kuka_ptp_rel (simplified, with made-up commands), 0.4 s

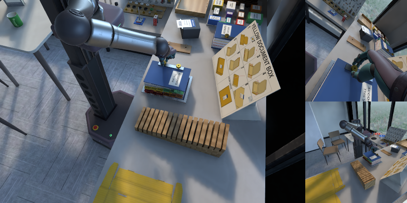R joints 52 71 60 113 142 -35 106, 410 86 108, 0 1 -100, -9 100 1, 17, tips 14 31 124, 24 63 125, 6 62 125, -10 43 56, -22 42 51. Torso joints 892. Base. Camera 708 -597 882, -26 47 -84, 89 45 -2

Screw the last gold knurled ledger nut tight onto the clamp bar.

PTP_REL {A1 -2.63, A2 3.77, A3 2.63, A4 -5.47, A5 -0.82, A6 -12.55, A7 -10.65}
GRIP(27.7)
SET_thumb({thumb_x -1.5, thumb_y -11.7, thumb_z 1.6})
SET_index({index_x 0.0, index_y 10.8, index_z 1.5})
SET_middle({middle_x -0.2, middle_y 10.0, middle_z 1.8})
SET_ring({ring_x 0.1, ring_y -1.1, ring_z 2.1})
SET_little({little_x -0.5, little_y -0.8, little_z 1.7})
